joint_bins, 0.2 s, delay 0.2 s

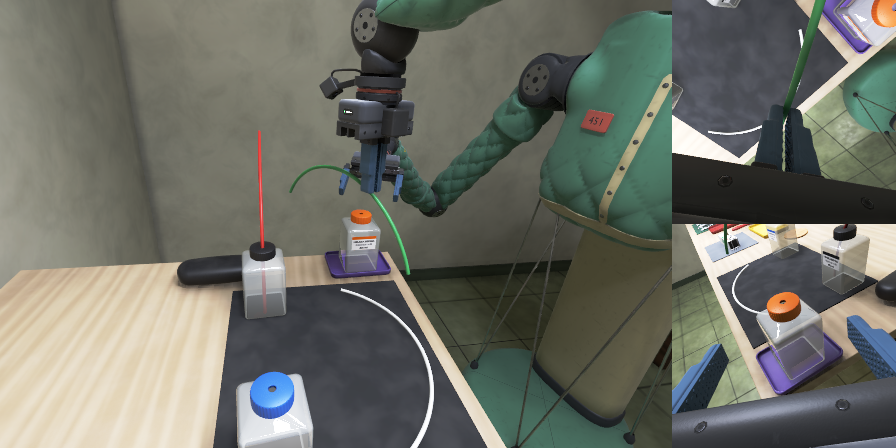R joints 6 33 -5 134 -111 62 -20, 630 -176 141, 53 78 -34, 83 -56 0, 110. L joints 129 20 -131 105 120 -63 173, 737 33 240, 2 5 -100, -94 -33 -3, 5. Torso joints 623. Camera 982 494 420, -34 -83 -43, -93 36 5

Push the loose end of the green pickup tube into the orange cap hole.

129 128 128 128 128 128 129 255 141 114 120 132 153 161 126 0 127
